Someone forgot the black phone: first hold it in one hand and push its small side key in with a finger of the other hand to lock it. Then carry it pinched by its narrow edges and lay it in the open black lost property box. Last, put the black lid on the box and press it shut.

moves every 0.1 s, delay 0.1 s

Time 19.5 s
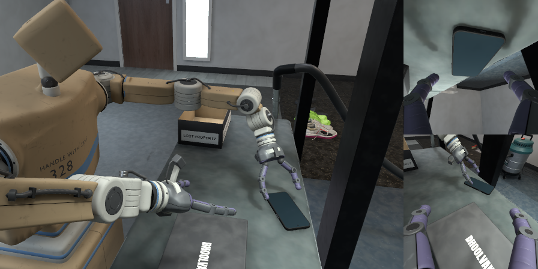C526 R506611393565545561569498428126t500426646i500574647e436549308 L566643444528576441590501544108t500563646i500439647e490581491

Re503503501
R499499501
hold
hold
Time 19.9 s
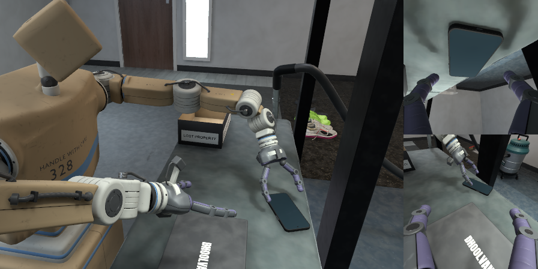C526 R506612393566545560568498426126t500426646i500574647e436550308 L567643442528576442590500544108t500563646i500439647e489581488

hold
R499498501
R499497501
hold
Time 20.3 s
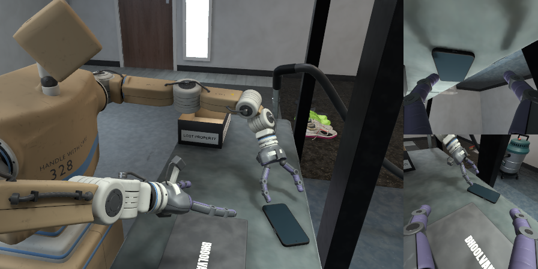C526 R506612393566545560568498427126t500426646i500574647e437550308 L567643442528576442590500544108t500563646i500439647e489581488

R499498501
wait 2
L494500492
L491502482
L487504469
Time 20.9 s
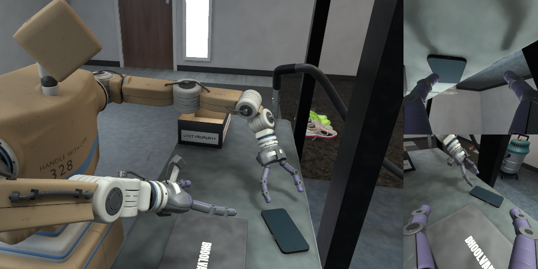C526 R506611393566545560568498427126t500426646i500574647e437550308 L567643441528576441590500544108t500563646i500439647e489582487

L485506460e495507477
L485508459501500499500e494508474
L487510466e493509477
L491512478
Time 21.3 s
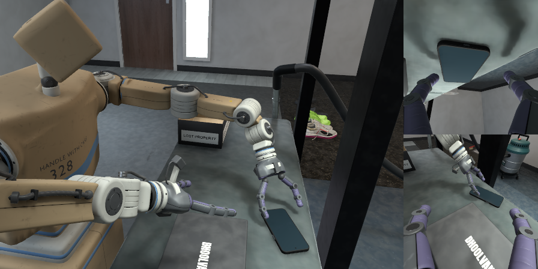C526 R506611393566545560568498427126t500426646i500574647e436550308 L562647426529576442590500544108t500563646i500439647e487584479

L495514490
L497512498
L497508500
L497503501
